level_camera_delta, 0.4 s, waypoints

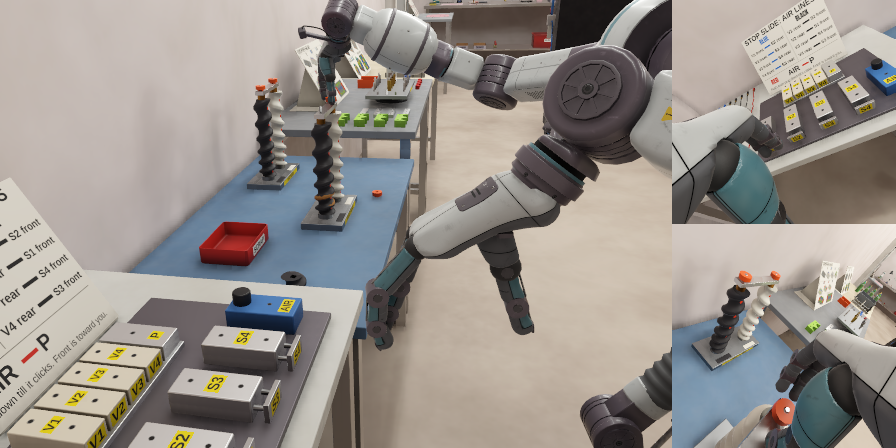R -29 322 1651, 1 100 0, -14 0 99, 47, tips 21 24 153, 34 92 154, 9 92 155. L 108 335 504, 0 100 0, 100 0 0, 119, tips 22 14 152, 30 -130 154, 6 -130 154. Base. Camera 664, -1 40 92, 100 4 0

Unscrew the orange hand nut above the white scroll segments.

R501500501500500500485t500508500i500493500m500490500 L500500500500500500500 B500500500
